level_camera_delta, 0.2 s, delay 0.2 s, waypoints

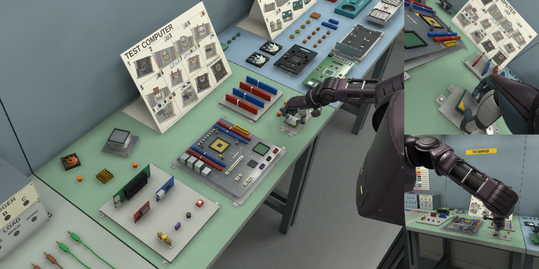R 316 1032 1068, 0 100 0, -82 0 57, 16, tips 13 19 91, 14 59 90, 5 37 61, -8 34 54, -18 33 49. Base. Camera 1043, 0 72 70, 100 0 0

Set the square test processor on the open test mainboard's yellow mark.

R500502500500499499516t499489500i499510501m500500501r500499501l500500501
